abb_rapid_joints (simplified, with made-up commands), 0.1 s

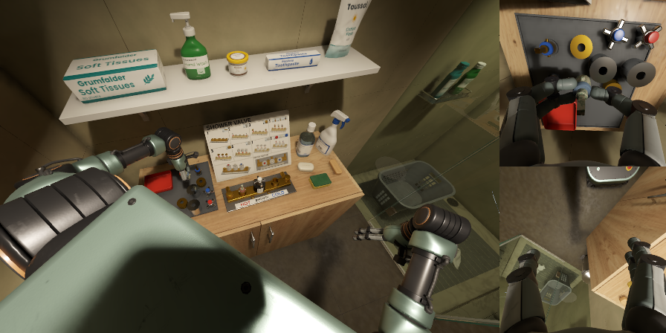R joints 11 4 103 4 -114 -89, 461 -256 1013, 0 0 -100, 0 100 0, 126, tips 0 -75 146, 12 74 147, -12 74 147. L joints -18 60 92 60 -73 51, 350 532 956, 0 -1 -100, -65 -76 0, 17, tips 0 18 129, 12 -16 130, -12 -17 131. Torso joints 909. Base. Head 32 54. Camera 115 41 1661, 50 31 -81, 53 -85 0
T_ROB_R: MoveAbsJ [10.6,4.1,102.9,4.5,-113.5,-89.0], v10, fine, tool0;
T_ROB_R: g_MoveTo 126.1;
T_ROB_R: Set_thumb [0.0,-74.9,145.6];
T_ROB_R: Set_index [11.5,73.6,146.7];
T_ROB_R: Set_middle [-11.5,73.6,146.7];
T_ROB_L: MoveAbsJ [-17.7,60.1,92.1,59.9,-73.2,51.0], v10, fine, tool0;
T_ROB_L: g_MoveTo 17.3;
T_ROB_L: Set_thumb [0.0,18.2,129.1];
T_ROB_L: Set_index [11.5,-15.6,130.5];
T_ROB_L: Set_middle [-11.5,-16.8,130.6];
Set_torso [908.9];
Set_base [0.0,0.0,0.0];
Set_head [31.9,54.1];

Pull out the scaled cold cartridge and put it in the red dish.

T_ROB_R: MoveAbsJ [10.6,4.1,102.9,4.4,-113.5,-89.0], v10, fine, tool0;
T_ROB_L: MoveAbsJ [-19.1,63.2,83.4,65.6,-67.9,42.8], v400, fine, tool0;
T_ROB_L: g_MoveTo 2.4;
T_ROB_L: Set_thumb [0.0,12.7,126.6];
T_ROB_L: Set_index [11.5,-10.9,128.5];
T_ROB_L: Set_middle [-11.5,-11.0,127.6];
Set_base [0.1,0.0,0.0];
